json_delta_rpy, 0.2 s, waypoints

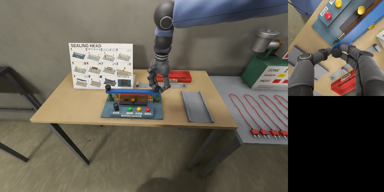R 672 -129 120, -1 0 -100, 81 59 0, 23, tips 0 -23 176, 15 21 178, -15 23 178. Base. Head -4 43. Camera 138 -11 573, 72 -5 -69, -7 -100 0

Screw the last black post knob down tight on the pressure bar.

{"arm": {"position": {"x": 0.4, "y": 0.9, "z": 0.3}, "rotation": {"roll": 0.0, "pitch": 0.0, "yaw": -17.8}, "grip": 0.06, "thumb": {"thumb_x": 0.0, "thumb_y": 10.9, "thumb_z": -3.4}, "index": {"index_x": 0.0, "index_y": -6.8, "index_z": -2.0}, "middle": {"middle_x": 0.0, "middle_y": -10.5, "middle_z": -2.5}}}
